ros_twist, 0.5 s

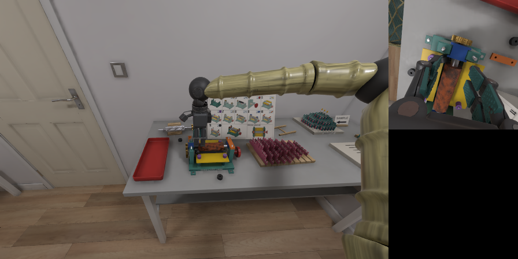R 622 -45 139, 0 0 -100, 100 1 0, 54. Base. Camera 139 -4 510, 83 -3 -55, -4 -100 0

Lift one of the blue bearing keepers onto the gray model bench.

twist: {linear: {x: 0.000, y: 0.000, z: -0.045}, angular: {x: -0.02, y: 0.00, z: 0.00}}
gripper: {position: 0.054}
cmd_vel: {linear: {x: 0.000, y: 0.000}, angular: {z: 0.000}}
